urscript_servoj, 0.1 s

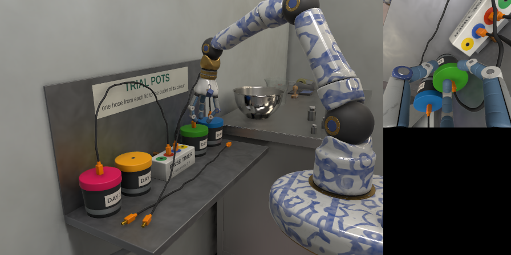R joints 37 28 25 92 -8 55 -17, 555 -149 172, 15 5 -99, 98 9 15, 38, tips 0 -26 147, 24 15 147, -22 13 146. Torso joints 534. Base. Camera 1 855 484, 49 -82 -29, -86 -51 -2
servoj([0.6538, 0.4905, 0.4301, 1.6001, -0.1367, 0.9590, -0.3009])
rq_move(188)
set_thumb([0.000, -0.026, 0.147])
set_index([0.024, 0.015, 0.147])
set_middle([-0.022, 0.013, 0.146])
set_torso([0.534])
set_base([0.000, 0.000, 0.0000])

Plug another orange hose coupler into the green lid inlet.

servoj([0.6644, 0.4492, 0.4917, 1.7028, -0.0601, 0.9537, -0.3573])
rq_move(191)
set_index([0.023, 0.013, 0.147])
set_middle([-0.023, 0.013, 0.146])
set_base([0.000, 0.000, 0.0002])
